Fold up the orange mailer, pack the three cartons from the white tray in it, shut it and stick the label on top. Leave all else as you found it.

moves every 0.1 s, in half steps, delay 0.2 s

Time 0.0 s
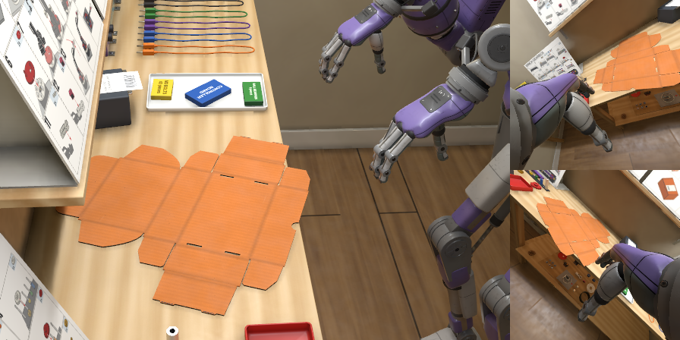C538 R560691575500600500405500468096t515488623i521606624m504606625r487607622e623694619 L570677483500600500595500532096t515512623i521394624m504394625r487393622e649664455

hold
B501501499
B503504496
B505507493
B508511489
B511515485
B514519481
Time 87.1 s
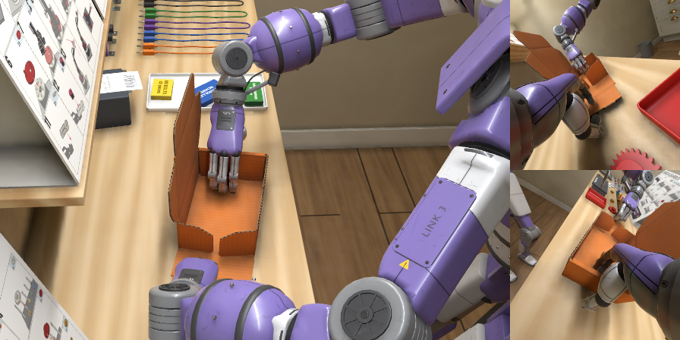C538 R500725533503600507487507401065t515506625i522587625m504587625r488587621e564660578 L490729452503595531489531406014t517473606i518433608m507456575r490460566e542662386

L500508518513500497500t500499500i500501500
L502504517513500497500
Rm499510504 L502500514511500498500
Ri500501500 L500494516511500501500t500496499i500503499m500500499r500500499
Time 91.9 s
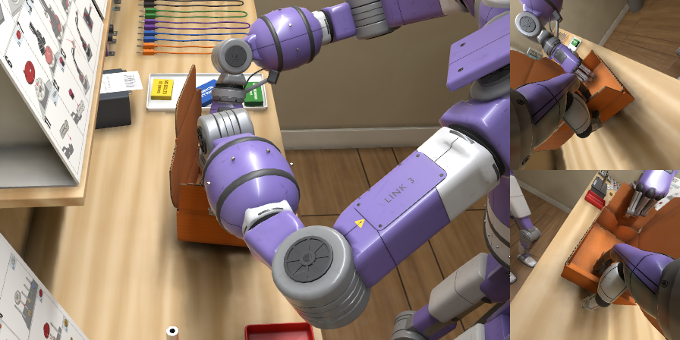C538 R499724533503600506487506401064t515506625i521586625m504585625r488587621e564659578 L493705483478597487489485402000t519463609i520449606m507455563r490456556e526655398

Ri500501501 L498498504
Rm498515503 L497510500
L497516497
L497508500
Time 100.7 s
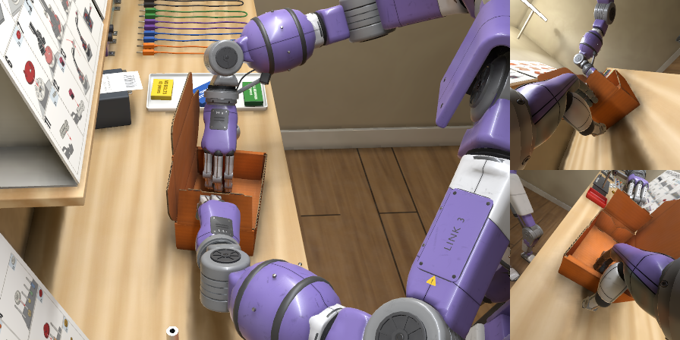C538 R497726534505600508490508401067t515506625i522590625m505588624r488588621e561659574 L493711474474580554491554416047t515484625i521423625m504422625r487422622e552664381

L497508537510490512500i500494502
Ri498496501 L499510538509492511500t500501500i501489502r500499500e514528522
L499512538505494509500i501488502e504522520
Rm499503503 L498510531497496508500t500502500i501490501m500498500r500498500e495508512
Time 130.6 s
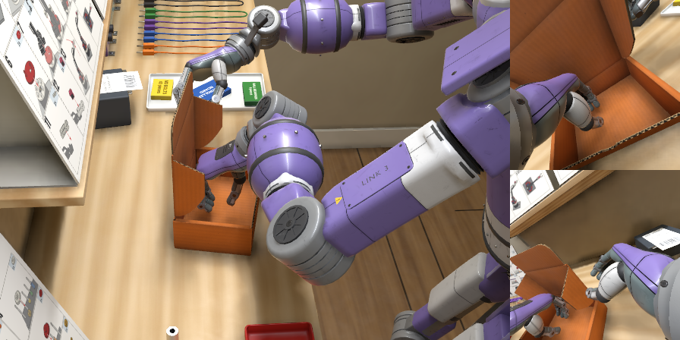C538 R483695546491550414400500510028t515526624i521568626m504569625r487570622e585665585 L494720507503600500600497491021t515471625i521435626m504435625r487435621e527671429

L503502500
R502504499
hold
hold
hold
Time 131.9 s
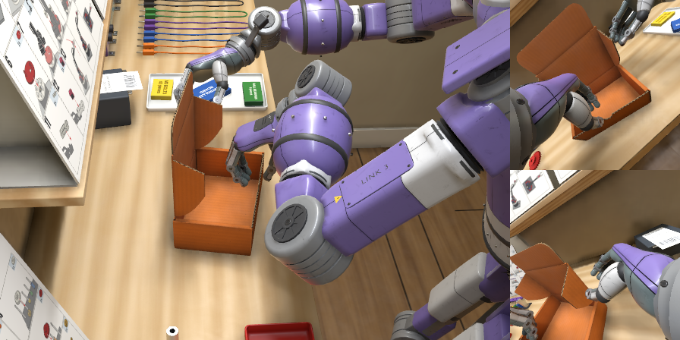C538 R483696546491550414400500510030t515525624i521569626m504569625r487570622e585666585 L512703505502600500599498484021t515471625i521436626m504435625r487435621e526670429

L464460407498520501500e498442382
L455460409498520501500e505432384
L451460410501520502500e518428384
L452460412501518502500e532426390
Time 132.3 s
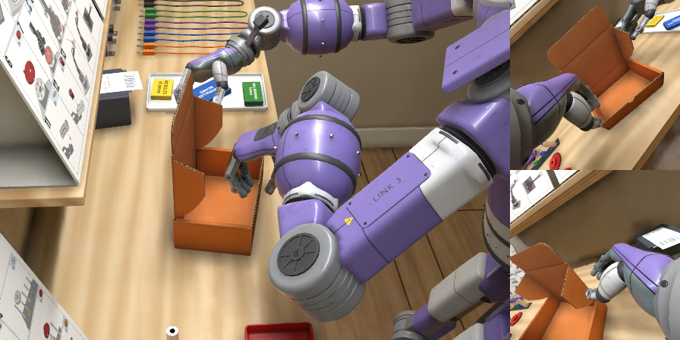C538 R483696545491550414400500510030t515525624i521569626m504569625r487570622e585666585 L509695486501600500595499470021t515471625i521436626m504435625r487435621e527663408

L453460409501518502500e541420395
L454460410501518502500
L454462410500516500500
L455460417501512502500
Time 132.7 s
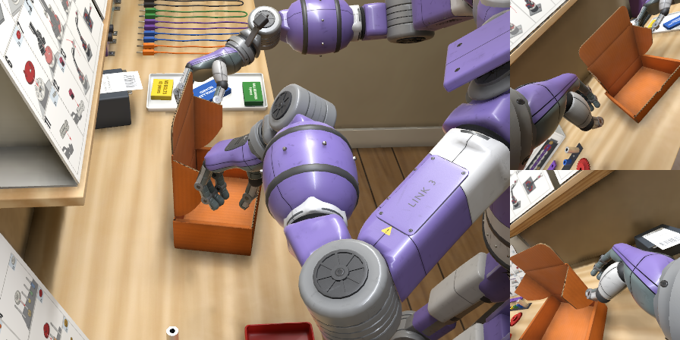C538 R483696545491550414400500510030t515525624i521569626m504569625r487570622e585665585 L499686467500600500590501457021t515471625i521436626m504435625r487435621e533647384

L470476447501506502500
L490492482
hold
hold
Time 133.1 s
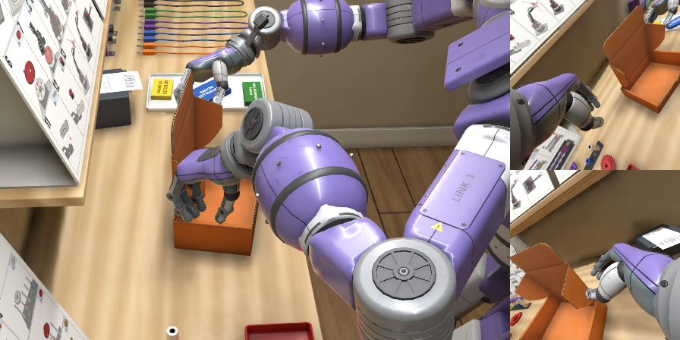C538 R483696545491550414400500510030t515525624i521569626m504569625r487570622e585666586 L492680453499600501587502451021t515471625i521436626m504435625r487435621e542634371

hold
B501497502
B502492506
B503485512
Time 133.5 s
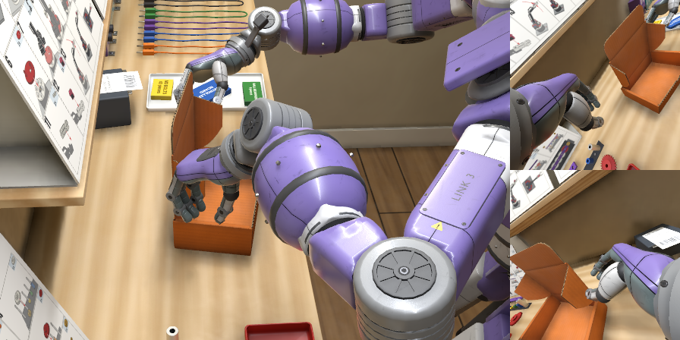C538 R483696545491550414400500510030t515525624i521569626m504569625r487570622e585666586 L492680454499600501587502451021t515471625i521436626m504435625r487435621e542634371

B504479516
B506474520
B507470522
B508468525
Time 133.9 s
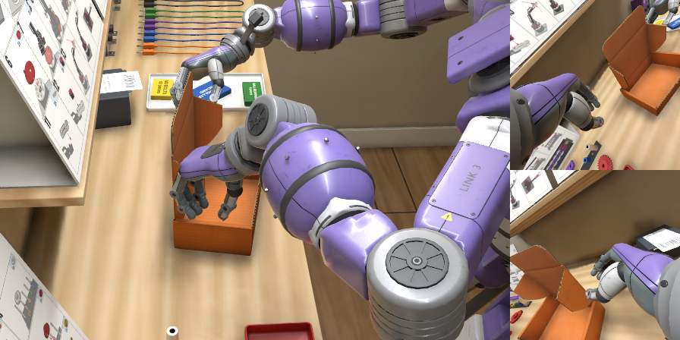C538 R481696548495550414400500506030t515525624i521569626m504569625r487570622e582666590 L493680456499600501589502454021t515471625i521436626m504435625r487435621e546634374

B508466526
B509464528
B509464528
B509465527
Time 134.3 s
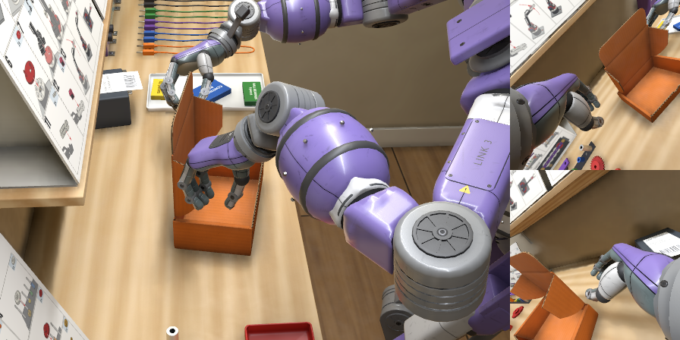C538 R476696553501550414400500499030t515525624i521569626m504569625r487570622e574666602 L495680462499600501592502461021t515471625i521436626m504435625r487435621e554634384

B508467526
B507470523
B506474520
B505479516
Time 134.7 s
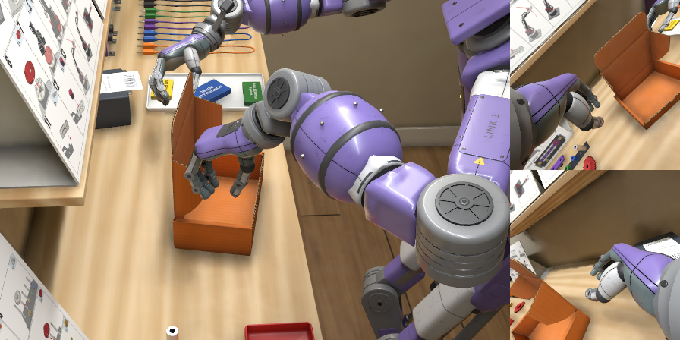C538 R471696557508550414400500491030t515525624i521569626m504569625r487570622e564666614 L497680469498600501595502468021t515471625i521436626m504435625r487435621e562634396

B503484512
B502491507
hold
hold
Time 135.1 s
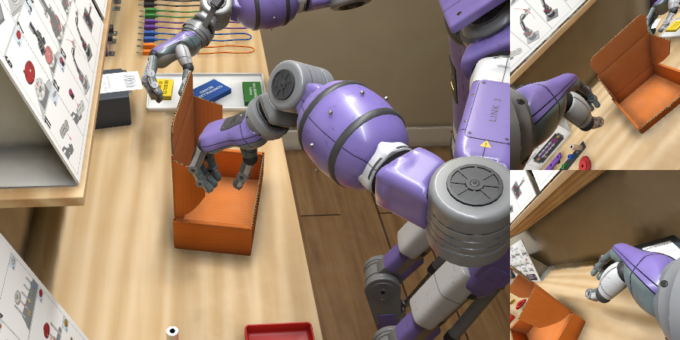C538 R468696560512550414401500486030t515525624i521569626m504569625r487570622e558666622 L498680473499600501596502472021t515471625i521436626m504435625r487435621e566634403

hold
hold
hold
hold
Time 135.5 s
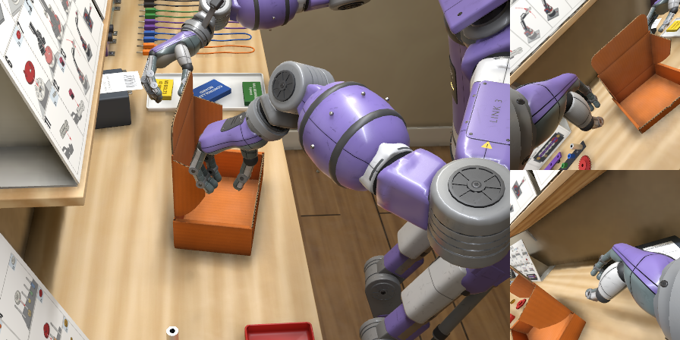C538 R467696559512550414401500486030t515525624i521569626m504569625r487570622e557666622 L498680472498600501596502473021t515471625i521436626m504435625r487435621e566634404

hold
R534498518503500500500t500497500i500503500m500503500r500503500
R569496533508500501500t500491500i500508500m500509500r500508500
R586496529521500503500t500486500i500513500m500514500r500513500
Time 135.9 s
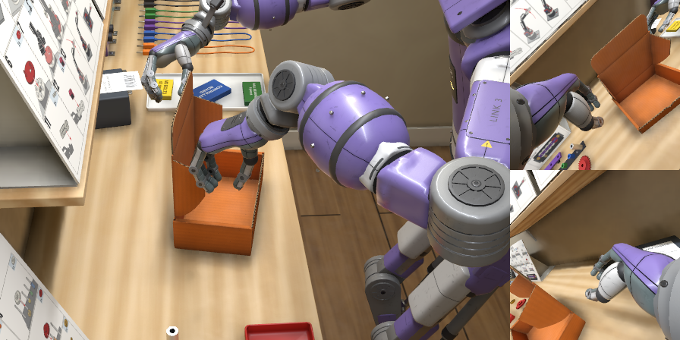C538 R468696560512550414401500486030t515525624i521569626m504569625r487570622e557666622 L498680472498600501596502473021t515471625i521436626m504435625r487435621e566634404

R586498513530500503500t500488500i500512500m500512500r500512500
R583498504534502505500r500507500
R584498502535500504500
R585498503535500504500
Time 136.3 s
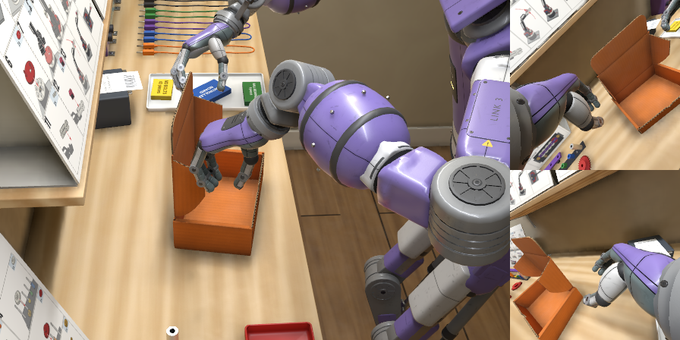C538 R486696565510564424401500487057t515511624i521583626m504583626r487583622e570658635 L498680472498600501596502473021t515471625i521436626m504435625r487435621e566634404

R583502507535500504500
R574510521534500505500
R558518537535500504500
R536524554535502504500
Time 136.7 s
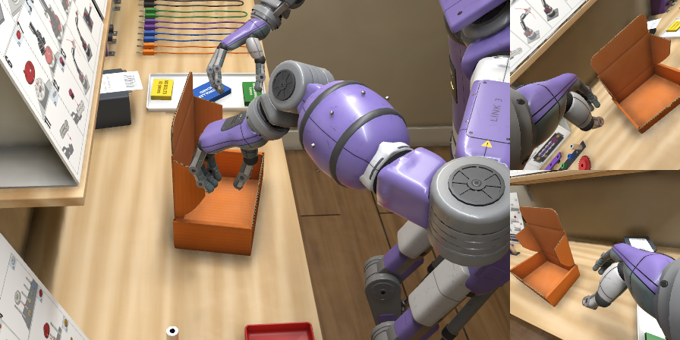C538 R503697567506582443401499488060t515510624i521584626m504584625r487584622e580645644 L498680472498600501596502473021t515471625i521436626m504435625r487435621e566634404

R514530565535502504500
R502534570535500504500
R497536569535500504500
R494536569535502504500
